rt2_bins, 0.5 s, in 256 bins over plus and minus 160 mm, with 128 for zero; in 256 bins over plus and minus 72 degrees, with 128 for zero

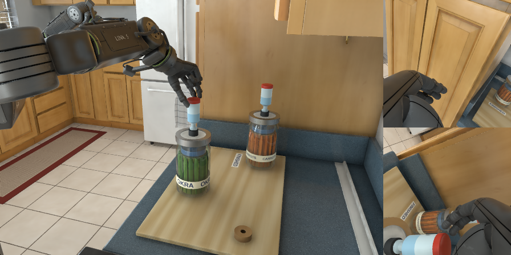R 556 -233 279, 38 -28 -88, 66 75 5, 50, tips 13 8 104, 20 71 105, 5 71 105, -8 34 55, -18 33 48. L 435 249 360, 19 -78 -60, -94 -32 13, 81, tips 13 10 103, 18 -89 104, 3 -89 105, -11 -90 102, -24 -88 86. Base. Camera 322 -952 509, 29 88 -38, 95 -31 0

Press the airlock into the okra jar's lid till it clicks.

0 119 117 141 159 142 133 96 128 128 128 128 128 128 128 128 128 128 128 128 128 128 129 128 128 128 128 128 128 0 128 128 128 128 128 128 128 128 128 128 128 128 128 128 128 128 128 128
